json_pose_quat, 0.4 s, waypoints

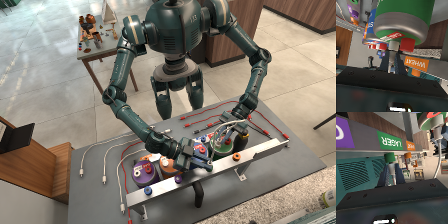R 662 -107 266, 50 77 -39, -84 55 0, 16. L 559 6 202, 39 -79 -47, 90 45 0, 16. Base. Camera 870 -259 868, -63 11 -76, 29 95 -10
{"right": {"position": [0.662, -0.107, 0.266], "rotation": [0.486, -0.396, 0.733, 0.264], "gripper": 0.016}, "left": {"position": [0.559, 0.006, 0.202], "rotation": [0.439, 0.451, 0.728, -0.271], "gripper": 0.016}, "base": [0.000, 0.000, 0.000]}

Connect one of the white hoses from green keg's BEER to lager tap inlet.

{"right": {"position": [0.662, -0.107, 0.230], "rotation": [0.455, -0.399, 0.753, 0.258], "gripper": 0.000}, "left": {"position": [0.559, 0.009, 0.170], "rotation": [0.409, 0.456, 0.745, -0.263], "gripper": 0.000}}
